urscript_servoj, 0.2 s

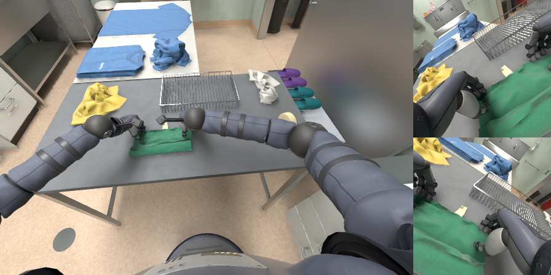R joints 59 15 -82 85 25 -65 78, 585 43 856, 2 17 -98, 100 5 3, 27, tips 15 26 125, 21 68 125, 4 68 125, -13 68 122, -28 71 109. L joints 39 47 -54 97 38 -53 47, 584 219 856, 3 -18 -98, -100 5 -4, 24, tips 15 -27 124, 21 -66 125, 4 -66 125, -12 -67 121, -28 -69 109. Torso joints 737. Base. Head -6 54. Camera 123 -7 1438, 58 -6 -81, -10 -99 0
servoj([1.0286, 0.2614, -1.4365, 1.4783, 0.4449, -1.1277, 1.3633]) # right
rq_move(182) # right
set_thumb([0.015, 0.026, 0.125]) # right
set_index([0.021, 0.068, 0.125]) # right
set_middle([0.004, 0.068, 0.125]) # right
set_ring([-0.013, 0.068, 0.122]) # right
set_little([-0.028, 0.071, 0.109]) # right
servoj([0.6755, 0.8285, -0.9413, 1.7009, 0.6654, -0.9164, 0.8158]) # left
rq_move(191) # left
set_thumb([0.015, -0.027, 0.124]) # left
set_index([0.021, -0.066, 0.125]) # left
set_middle([0.004, -0.066, 0.125]) # left
set_ring([-0.012, -0.067, 0.121]) # left
set_little([-0.028, -0.069, 0.109]) # left
set_torso([0.737])
set_base([0.000, 0.000, 0.0000])
set_head([-0.1017, 0.9478])

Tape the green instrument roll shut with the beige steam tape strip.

servoj([1.0254, 0.2593, -1.4372, 1.4721, 0.4424, -1.1229, 1.3628]) # right
set_thumb([0.015, 0.025, 0.125]) # right
servoj([0.6725, 0.8277, -0.9417, 1.7024, 0.6621, -0.9158, 0.8186]) # left
set_thumb([0.015, -0.028, 0.125]) # left
set_base([0.000, 0.000, 0.0001])
set_head([-0.1046, 0.9470])
